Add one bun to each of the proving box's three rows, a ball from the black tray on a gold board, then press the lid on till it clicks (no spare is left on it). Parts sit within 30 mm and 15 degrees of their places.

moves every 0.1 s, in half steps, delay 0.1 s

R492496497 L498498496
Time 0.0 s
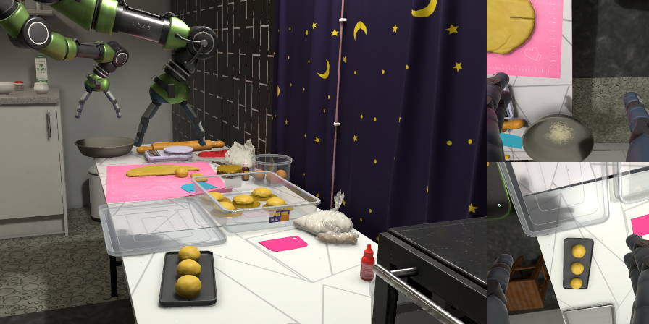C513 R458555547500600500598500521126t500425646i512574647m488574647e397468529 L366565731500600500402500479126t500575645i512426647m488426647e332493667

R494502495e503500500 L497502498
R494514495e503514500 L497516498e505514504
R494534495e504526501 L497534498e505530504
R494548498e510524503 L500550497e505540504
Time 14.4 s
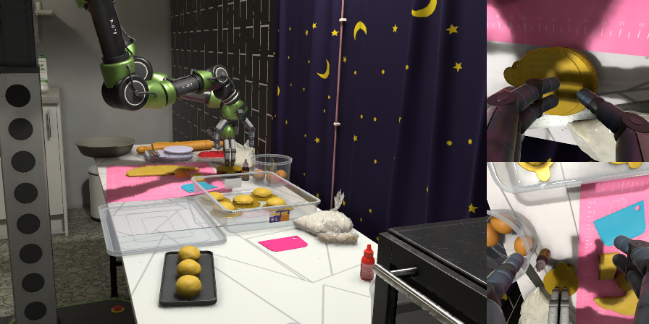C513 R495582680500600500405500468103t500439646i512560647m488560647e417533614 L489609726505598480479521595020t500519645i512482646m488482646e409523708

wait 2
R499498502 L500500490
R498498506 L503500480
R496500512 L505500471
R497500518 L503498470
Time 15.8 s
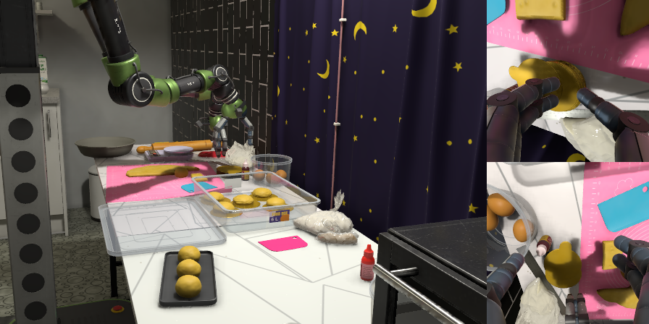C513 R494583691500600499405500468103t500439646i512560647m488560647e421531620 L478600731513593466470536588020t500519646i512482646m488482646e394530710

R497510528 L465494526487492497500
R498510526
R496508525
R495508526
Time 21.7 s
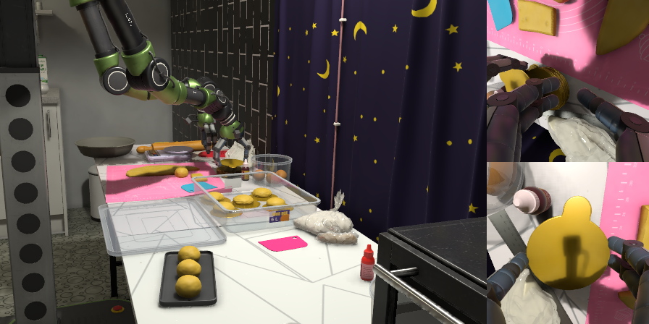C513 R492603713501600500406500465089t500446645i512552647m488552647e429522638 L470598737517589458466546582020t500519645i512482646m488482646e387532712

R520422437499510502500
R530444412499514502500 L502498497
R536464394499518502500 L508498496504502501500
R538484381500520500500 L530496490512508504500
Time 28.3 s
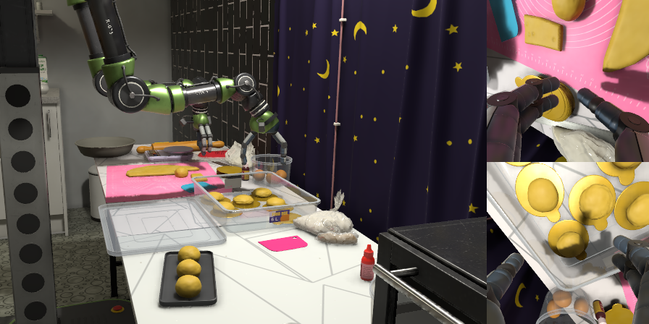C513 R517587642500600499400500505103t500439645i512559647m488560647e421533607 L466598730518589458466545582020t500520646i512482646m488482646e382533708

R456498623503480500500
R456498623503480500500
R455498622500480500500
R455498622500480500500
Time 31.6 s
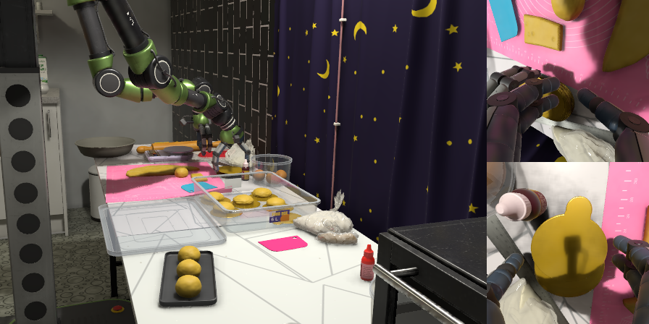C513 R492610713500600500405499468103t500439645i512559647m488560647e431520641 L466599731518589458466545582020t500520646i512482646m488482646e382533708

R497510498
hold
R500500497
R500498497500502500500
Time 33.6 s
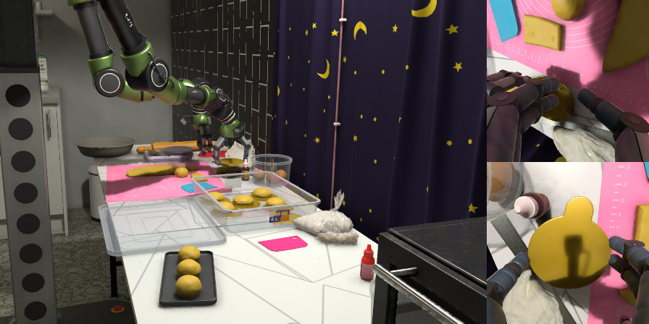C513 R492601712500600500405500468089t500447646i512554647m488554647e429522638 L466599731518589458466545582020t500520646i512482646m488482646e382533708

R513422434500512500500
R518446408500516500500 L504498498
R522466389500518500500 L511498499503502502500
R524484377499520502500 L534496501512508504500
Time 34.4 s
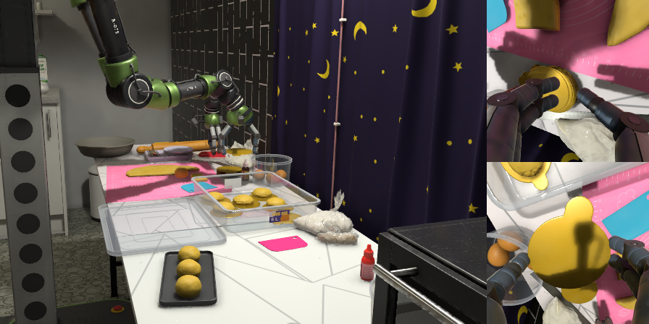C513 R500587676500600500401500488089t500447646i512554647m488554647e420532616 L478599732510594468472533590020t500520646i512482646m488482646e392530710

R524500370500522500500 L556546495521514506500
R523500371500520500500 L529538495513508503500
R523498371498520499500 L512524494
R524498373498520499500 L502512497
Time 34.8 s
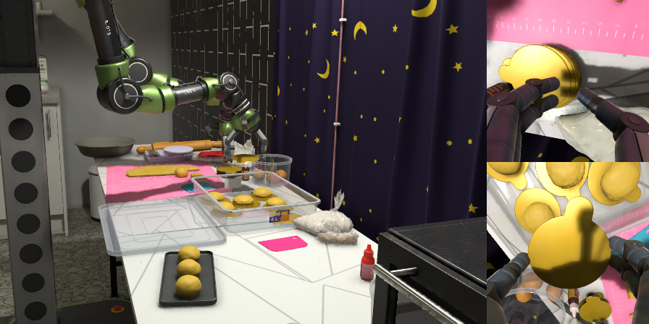C513 R505588652500600501400500502089t500447646i512554647m488554647e415534606 L488607731504598479478521595020t500520646i512482646m488482646e407524710

R524498373498520499500 L498508499
R524500373498520499500
R524500373497520500500
R523506374497522500500 L499500494
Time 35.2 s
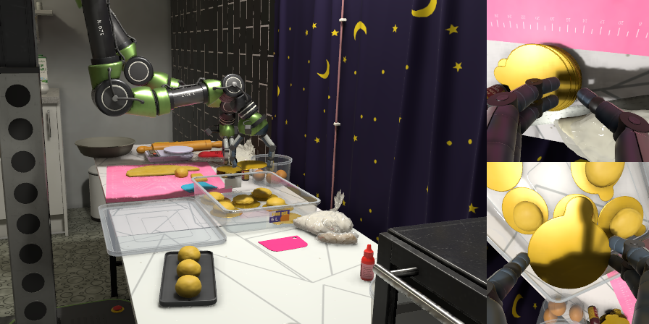C513 R510587629500600501401500515089t500447646i512554647m488554647e411535601 L488609731504598480479521595020t500520646i512482646m488482646e409523710

R522514379498522499500 L500500487
R521526390498520499500 L502498474
R517534405498518499500 L506498462
R513536427498514499500 L508498460
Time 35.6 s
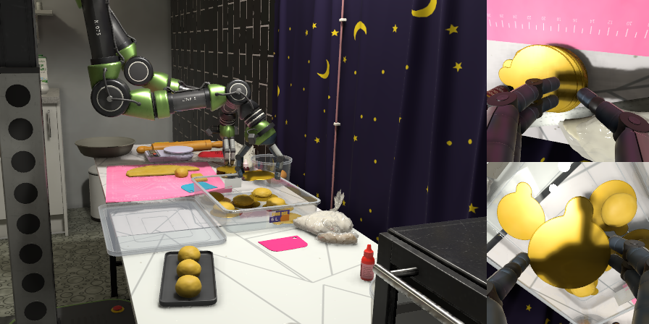C513 R514591607500600500404500528089t500447646i512554647m488554647e411535599 L488609728504598480478521595020t500520646i512482646m488482646e409523709

R509532449498510499500 L506500466
R503520472 L503500480
R501508488 L500502490t500500499
hold
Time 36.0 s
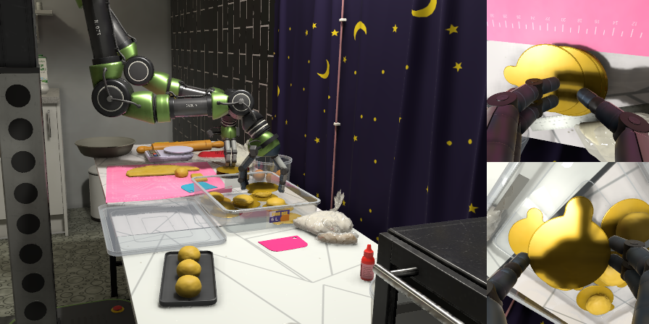C513 R516596598500600500406500533089t500447646i512554647m488554647e413535598 L490609723504598480479521595020t500519646i512482646m488482646e410523707

hold
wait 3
Lt500500501
R498498503
hold
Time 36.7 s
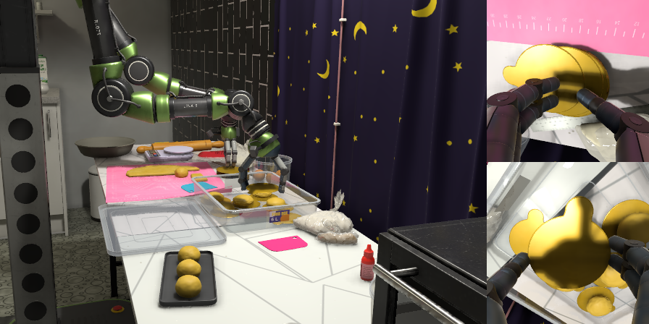C513 R516596598500600500406500533089t500447646i512554647m488554647e413535598 L490609722504598480479521595020t500519645i512482646m488482646e410523707

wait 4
Lt500501500
hold
hold
R497500500
R497510500 L499498492
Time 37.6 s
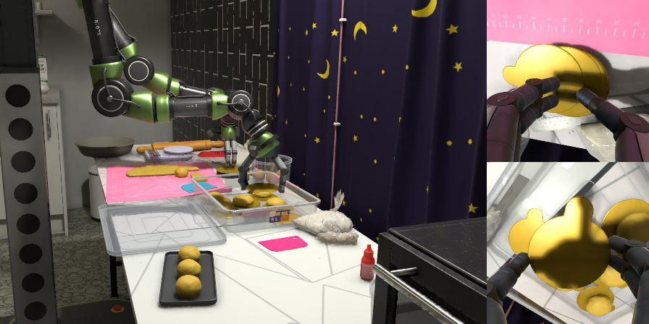C513 R516596599500600500406500533089t500447646i512554647m488554647e413535598 L490609722504598480479521595019t500519645i512482646m488482646e410523707

R497522500 L502498484
R498540499 L502498481t500501501
R498554499 L501496486
R498562499 L491484498497498498500
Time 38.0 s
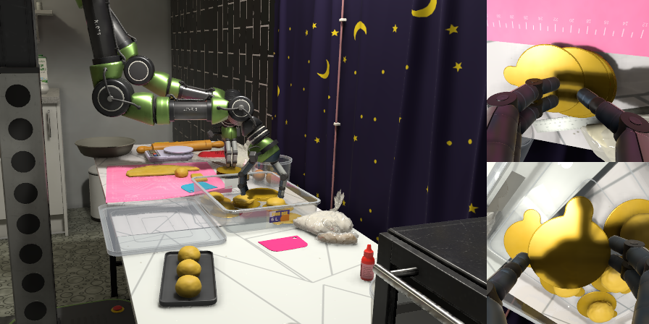C513 R516600599500600500406500533089t500447646i512554647m488554647e413535599 L490609720504598480479521595020t500520646i512482646m488482646e410523706

R497560500 L477472513494496498500
R497548500 L450458530484490495500t500499499
R496532502 L420454539476484492500
R497518500 L396460547470480490500
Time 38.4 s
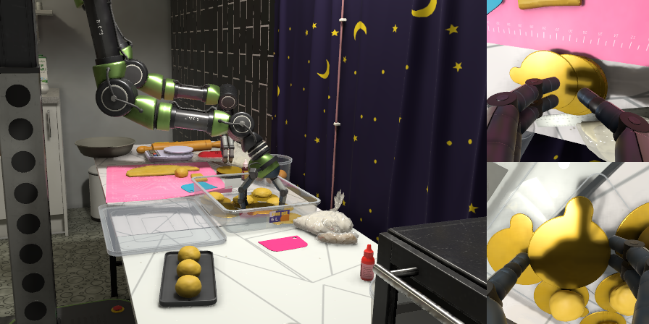C513 R516612598500600500406500533089t500447646i512554647m488554647e415535599 L485604722507596474475527593020t500520646i512482646m488482646e404526707

R497510500t500503500i500498500m500497500 L392472546470480490500
Rt500501500i500499500m500499500 L415484536475484493500
R500500500t500499500i500501500m500501500 L445494523484490495500
R500488500t500498500i500502500m500502500 L473498512
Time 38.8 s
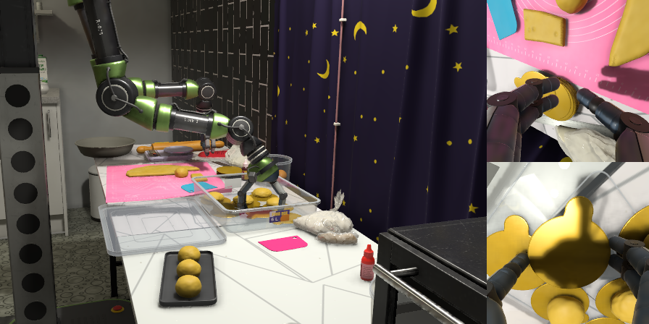C513 R515614598500600500406500533090t500447646i512554647m488554647e416535599 L468599730517590460467544584020t500519645i512482646m488482646e385533708

R500472500t500497500i500504500m500504500 L489500504497498500500
R498446503t500497500
R494424511500498500500t500495500i500504500m500503500
R492408527500494500500t500495500m500502500
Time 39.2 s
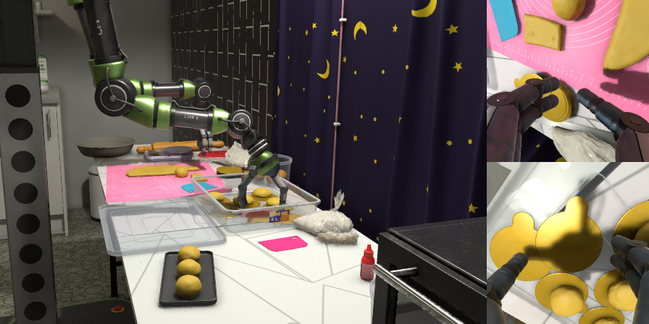C513 R516608599500600500406501533097t500443646i512557647m488558647e415535599 L466599730517589458466546582020t500519645i512482646m488482646e382533708

R489402544502490501500m500502500
R485414566502486501500
R479434587499484502500
R475458605499482502500
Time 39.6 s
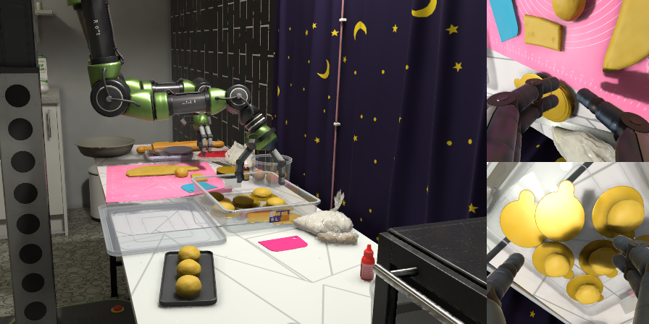C513 R514592608500600500404500527103t500439646i512559647m488560647e411535599 L466599730517589458466546582020t500519645i512482646m488482646e382533708

R474476616500480500500
R472490622502480501500
R472496625502480501500
R474498626502480501500
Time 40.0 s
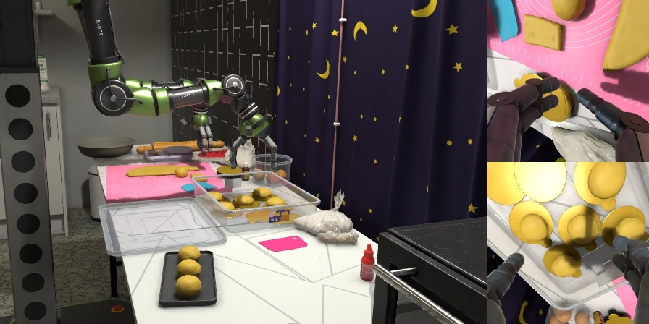C513 R509587629500600499401500515103t500439646i512559647m488560647e411535601 L466599731517589458466546582020t500519645i512482646m488482646e382533708

R473498628502480501500
R473498628503480500500
R471498627503480500500
R471498627502480501500
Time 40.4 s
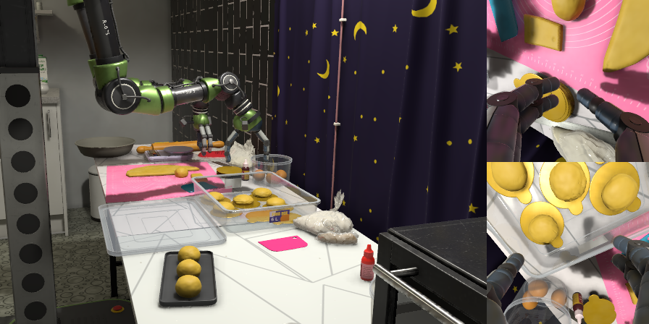C513 R505587653500600499400500502103t500439646i512559647m488560647e414535605 L466599731517589458466546582020t500519645i512482646m488482646e382533708

R471500627502478501500
R471498627502478501500
R472498625503480500500
R472500625503480500500
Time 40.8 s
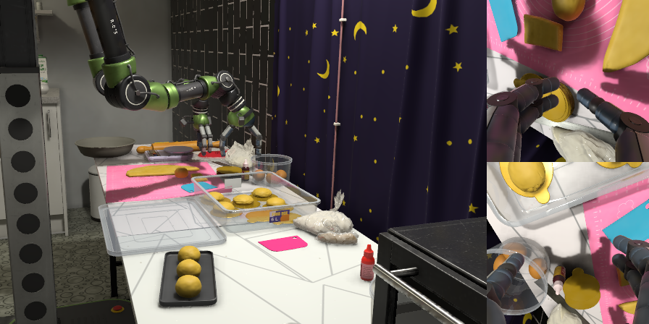C513 R500587676500600499401500488103t500439646i512559647m488560647e419533613 L466599731517589458466546582020t500519645i512482646m488482646e382533708

R472504625500480500500
R474512619500480500500
R475520609502482501500
R479528590503484500500
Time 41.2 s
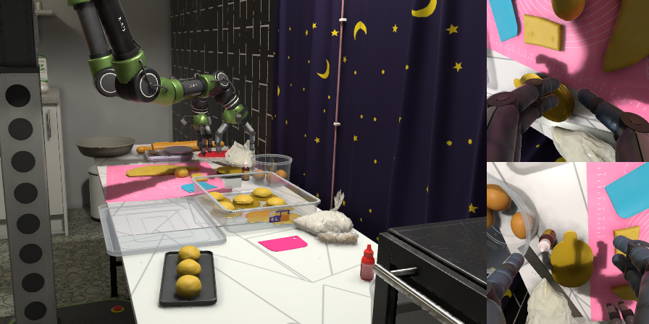C513 R495589699500600499403500476103t500439646i512559647m488560647e424529626 L466599731517589458466546582020t500519645i512482646m488482646e382533708

R482528569503488500500
R488522541501492498500
R493512522
R497504508503498500500
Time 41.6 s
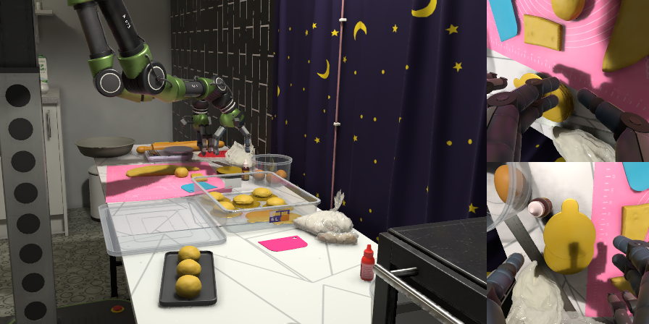C513 R492594711500600499405500469103t500439646i512559647m488560647e427524635 L466599731517589458466546582020t500519645i512482646m488482646e382533708

R497500500502498501500
hold
hold
hold
hold
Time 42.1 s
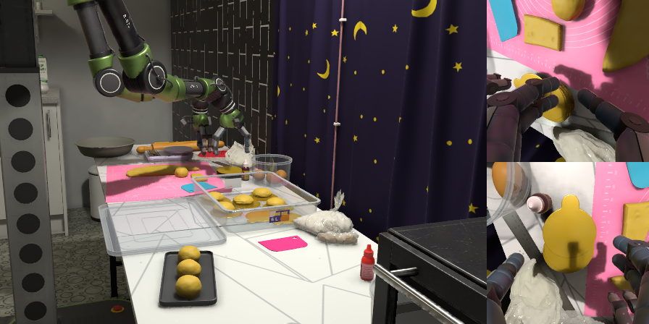C513 R492594712500600500405500468103t500439646i512559647m488560647e428524636 L466599731517589458466546582020t500519645i512482646m488482646e382533708

hold
R501500496
hold
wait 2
R497510498
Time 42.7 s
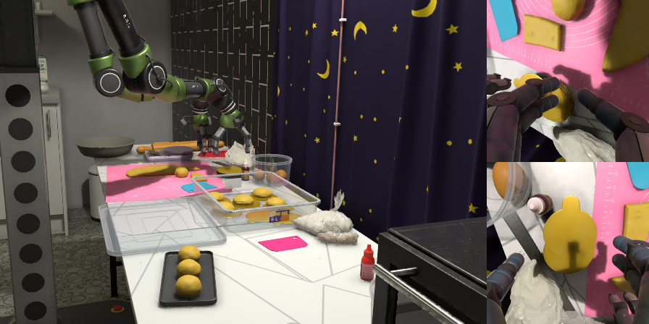C513 R492595712500600500405500468103t500439646i512559647m488560647e428524636 L466599731517589458466546582020t500519645i512482646m488482646e382533708

R497526498500502500500
R497544498500504500500
R497556498500506500500
R497560498
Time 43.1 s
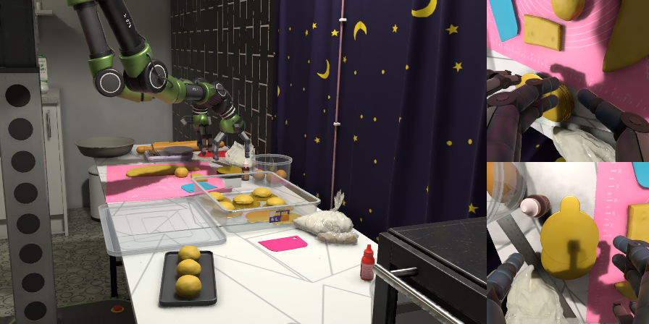C513 R492600712500600500405499470103t500439646i512559647m488560647e428523637 L466599731517589458466546582020t500519645i512482646m488482646e382533708

R497556498
R496544495501502498500
R497530498
R497518498
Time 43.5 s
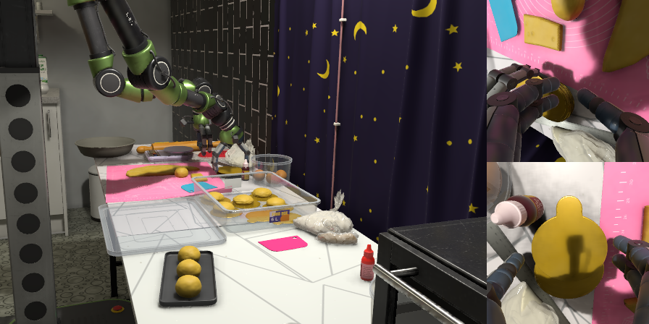C513 R492610711500600500404500471103t500439646i512559647m488560647e430521640 L466599731517589458466546582020t500519645i512482646m488482646e382533708

R500512497
hold
hold
hold
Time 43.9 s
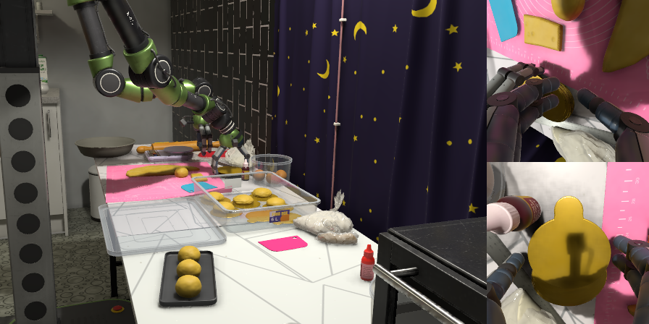C513 R492613711500600500404500472103t500439646i512559647m488560647e431520641 L466599731517589458466546582020t500519645i512482646m488482646e382533708

Rt500503500i500497500m500496500
Rt500504500i500496500m500495500
Rt500504500
Rt500504500i500496500m500495500
R498498499t500504500i500496500m500495500
Rt500504500i500496500m500495500
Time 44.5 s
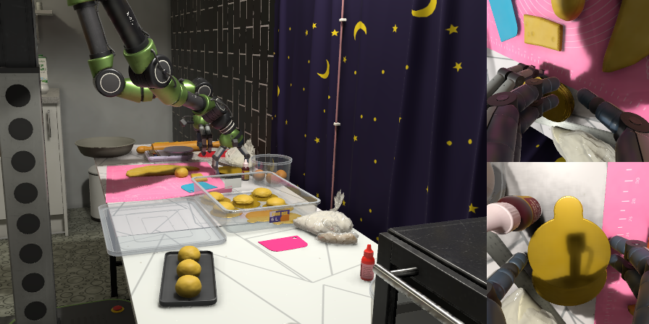C513 R492613711500600500404500472094t500443646i512555647m488555647e431520641 L466599731517589458466546582020t500519645i512482646m488482646e382533708

Rt500499500i500496500m500499500
Rt500499500i500496500
Rt500504500i500499500m500497500
Rt500506500
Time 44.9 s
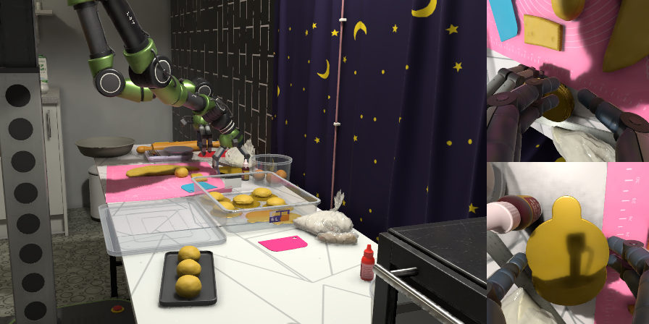C513 R492613712500600500404500472091t500444646i512552647m488553647e431520641 L466599731517589458466546582020t500519645i512482646m488482646e382533708

hold
R498492499i500498500m500497500
R498484499i500497500
R500466497
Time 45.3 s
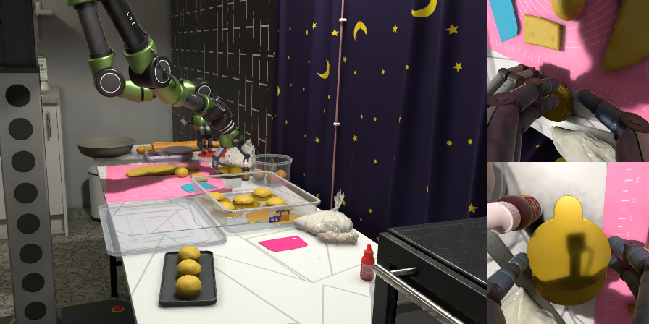C513 R492612712500600500404500472089t500446645i512553647m488552646e431520641 L466599731517589458466546582020t500519645i512482646m488482646e382533708

R498448496
R499424489500502500500
R500410477500504500500
R501412456500508500500
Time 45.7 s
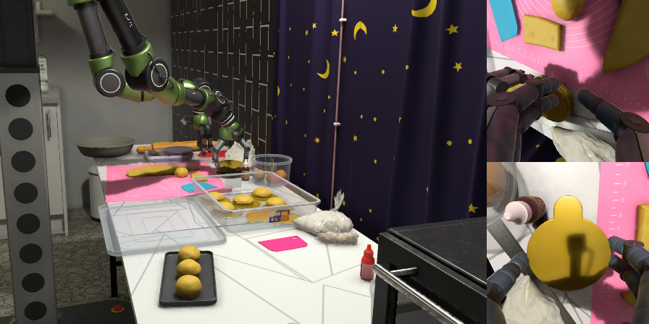C513 R492604711500600500404500472089t500446645i512552647m488552646e428523637 L466599731517589458466546582020t500519645i512482646m488482646e382533708

R504424432499512502500
R506444406499516502500
R508464388499520502500
R508484375500522500500
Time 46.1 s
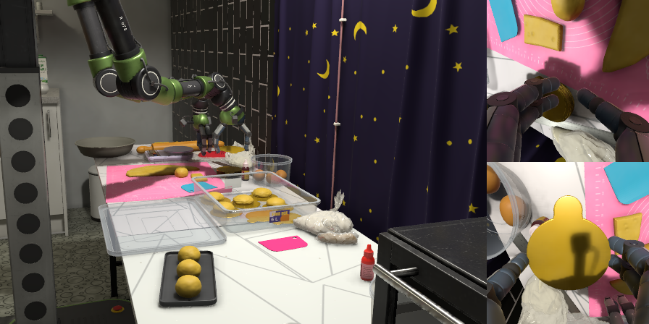C513 R493589701500600500402500478089t500446645i512552647m488552646e424528627 L466599731517589458466546582020t500519645i512482646m488482646e382533708

R508494370500522500500
R508498368498522499500
R508498368497524500500
R508500368497524500500
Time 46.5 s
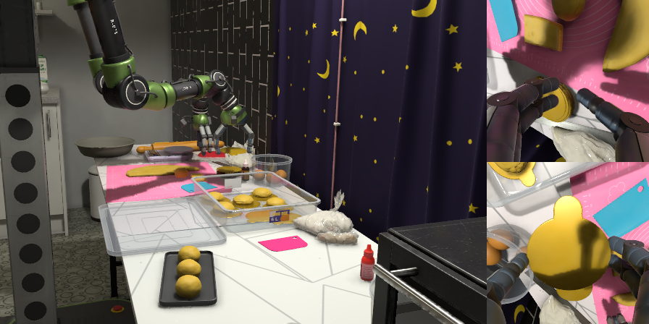C513 R494587678500600501400500492089t500446645i512552647m488552646e417533613 L466599731517589458466546582020t500519645i512482646m488482646e382533708

R510500369499524502500
R508500370500522500500
R507500369498522499500
R507500369498522499500
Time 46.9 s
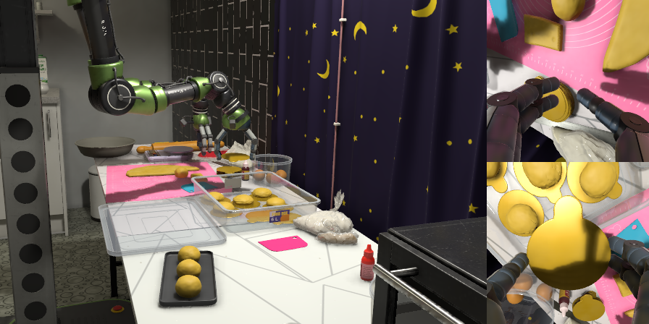C513 R496587654499600501400499507089t500446645i512552647m488552646e409535603 L466599731517589458466546582020t500519645i512482646m488482646e382533708

R508498368498524499500
R508498370498524499500
R508500370497522500500
R508500370497522500500
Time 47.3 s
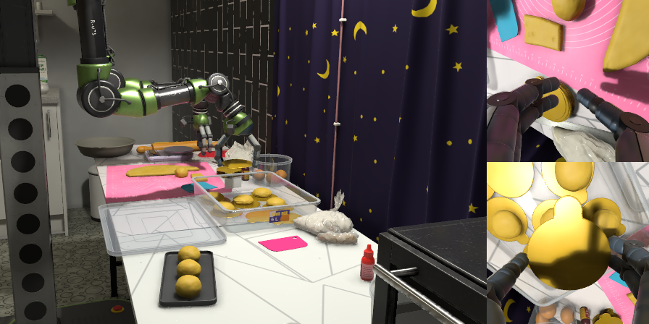C513 R498587629500600501402500522089t500446645i512552647m488552646e402536598 L466599730517589458466546582020t500519645i512482646m488482646e382533708

R508500370498522499500
R507506372498524499500
R506514376498524499500
R507526389498522499500
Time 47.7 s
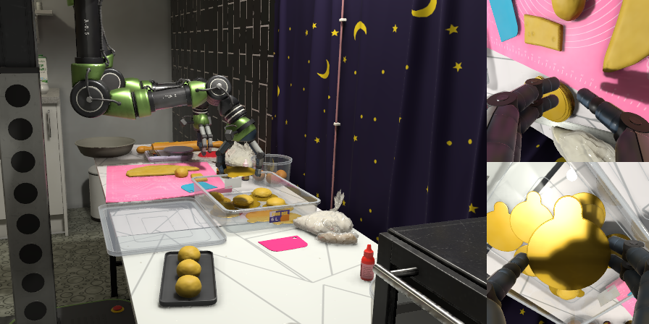C513 R500588606500600501407500535089t500446645i512552647m488552646e398536597 L466599731517589458466546582020t500519645i512482646m488482646e382533709

R506536404497518500500
R505538428497514500500
R503532450498510499500
R502520471498506499500
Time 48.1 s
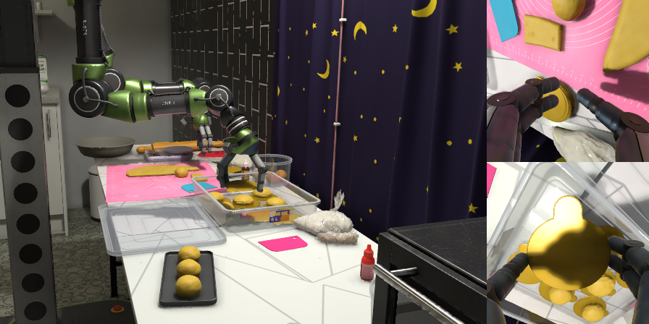C513 R501594588500600501412499547089t500446645i512552647m488552646e399536598 L466599730517589458466546582020t500519645i512482646m488482646e382533709

hold
hold
hold
hold
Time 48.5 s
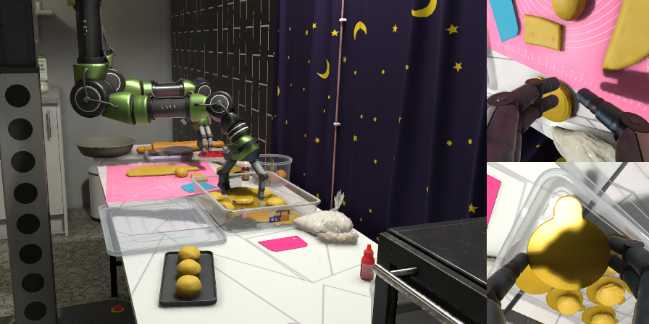C513 R501596584500600500413500549089t500446645i512552647m488552646e400536598 L466599730517589458466546582020t500519645i512482646m488482646e382533709

hold
hold
R498500503
hold
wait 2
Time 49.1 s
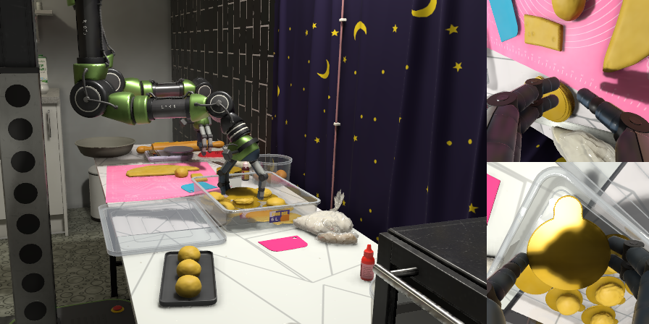C513 R501596584500600500413500549089t500446645i512552647m488552646e400536598 L466599730517589458466546582020t500519645i512482646m488482646e382533709

R498510499
R498524499
R498542499
R497554500
R497560500
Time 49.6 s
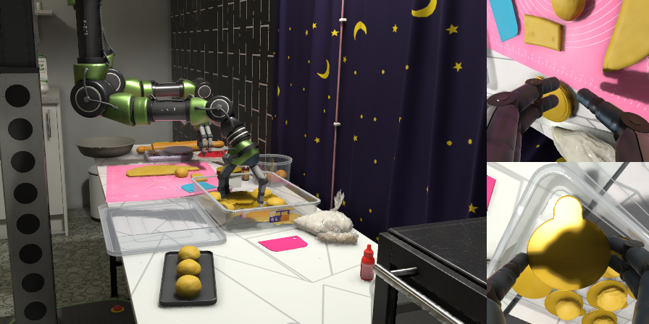C513 R501601584500600500413500549089t500446645i512552647m488552646e400536598 L466599730517589458466546582020t500519645i512482646m488482646e382533709

R498558499
R500548500
R498534499
R497522500
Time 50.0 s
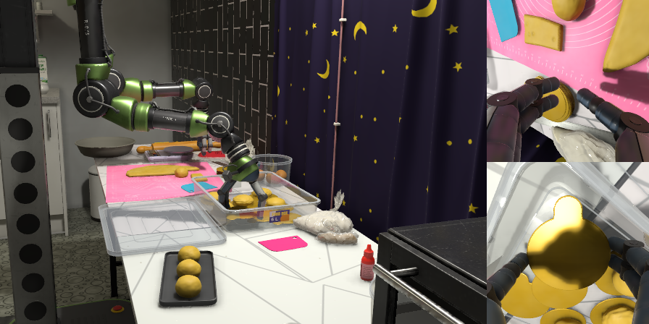C513 R501611584500600500413500549089t500446645i512552647m488552646e402536598 L466599730517589458466546582020t500519645i512482646m488482646e382533709

R497512500t500503500i500498500
Rt500501500i500499500m500499500
Rt500499500i500501500m500501500
R498500499t500498500i500502500m500502500
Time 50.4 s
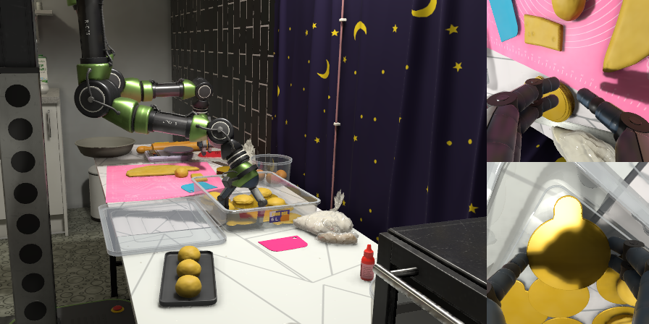C513 R501614584500600500413500549089t500445645i512553647m488552646e403536598 L466599730517589458466546582020t500519645i512482646m488482646e382533708

Rt500497500i500504500m500504500
Rt500496500i500505500m500505500
hold
Ri500502500
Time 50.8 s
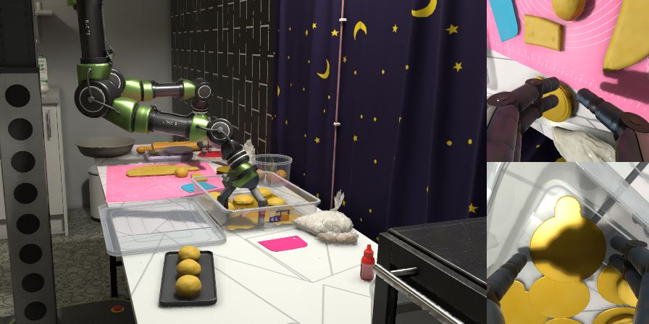C513 R501615584500600500413500549098t500441645i512557647m488557646e403536598 L466599730517589458466546582020t500519645i512482646m488482646e382533708

R497496500
R497486500
R498470499500502500500
R496448495500504500500
R493430490500508500500t500505500i500496500m500495500
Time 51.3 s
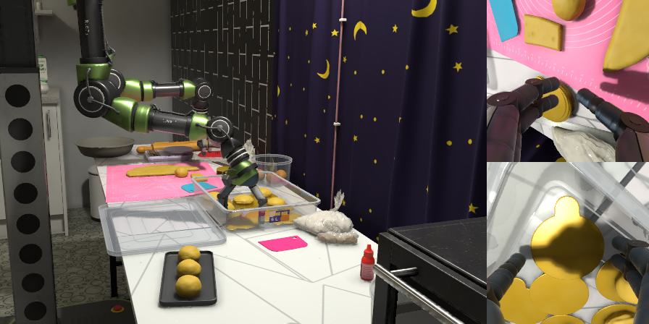C513 R501612584500600500413500549099t500441645i512558647m488558646e402536598 L466599730517589458466546582020t500519645i512482646m488482646e382533709

R487420475500520500500t500513500i500488500m500487500
R482420458500532500500t500513500i500488500m500487500
R470434437500544500500t500513500i500488500m500488500
R464454422500554500500t500503500i500498500m500497500
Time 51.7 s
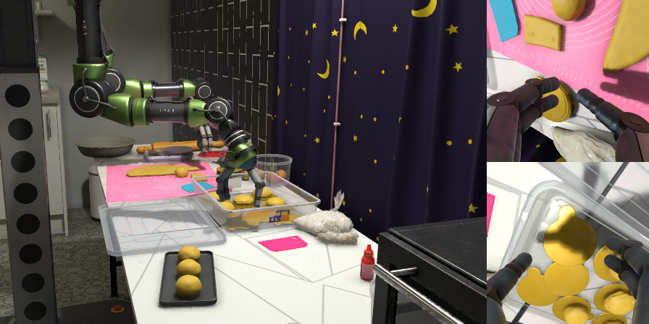C513 R499599580500600500419500559080t500451645i512549647m488548646e399536598 L466599730517589458466546582020t500519645i512482646m488482646e382533709

R458474410500562500500t500504500i500497500m500496500
R456486403499566502500t500501500i500499500m500499500
R454494399499566502500t500504500i500497500m500497500
R454498399499566502500t500501500i500497500
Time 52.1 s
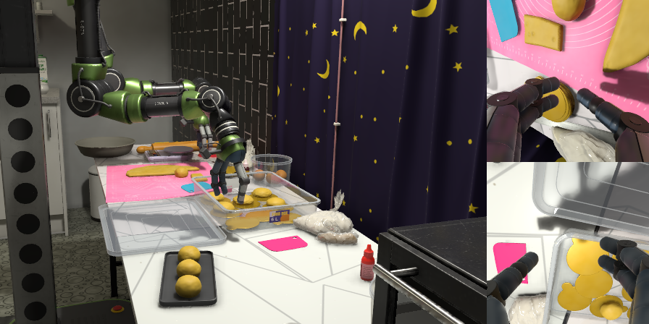C513 R492593565501600501446500584069t500457645i512544647m488542646e398536599 L466599730517589458466546582020t500519645i512482646m488482646e382533709

R454502399499566502500t500503500i500498500m500497500
R454506399499566502500t500500501i500498500m500499500
R455512400499566502500t500499500
R455520400497566500500t500499500
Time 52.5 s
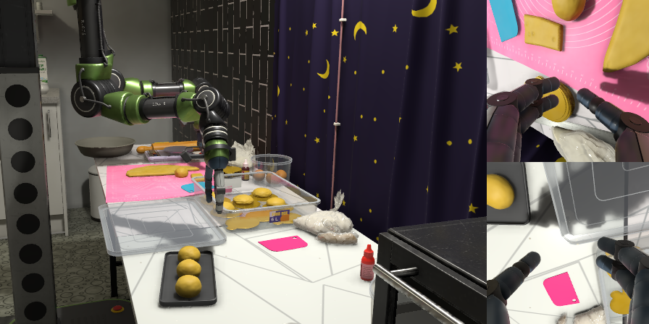C513 R485593549500600501480499598064t500459645i512542647m488540646e402536598 L466599730517589458466546582020t500519645i512482646m488482646e382533709

R456526403497564500500
R456530409499562502500
R462528418499556502500
R468524433499546502500
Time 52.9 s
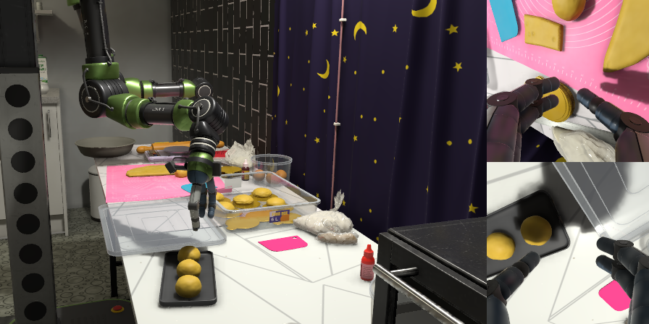C513 R476597529500600501526499597065t500458646i512541647m488540646e409535593 L466599730517589458466546582020t500519645i512482646m488482646e382533709

R478518453499532502500
R485510471499520502500
R493504487498510499500
R495500496
